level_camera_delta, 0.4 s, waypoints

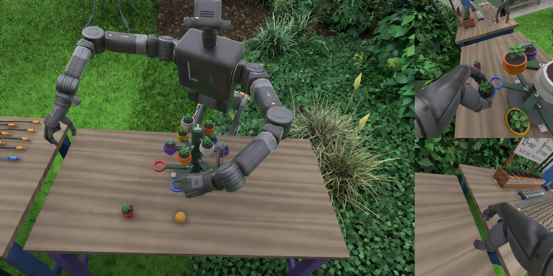R -539 854 732, 15 98 -15, -71 0 -71, 60, tips 15 9 125, 24 84 126, 7 84 126, -10 41 66, -22 39 59. L -2 811 503, -5 92 40, 99 -1 14, 41, tips 15 -19 124, 23 -75 125, 6 -74 125, -10 -42 56, -22 -42 51. Base. Camera 998, 5 74 67, 100 -7 0

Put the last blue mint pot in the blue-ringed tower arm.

R500500500500500500501i500500500m500500500r500500499l500500500 L444513536501515501486t500489498i499506499m500505498r500501501l500500500
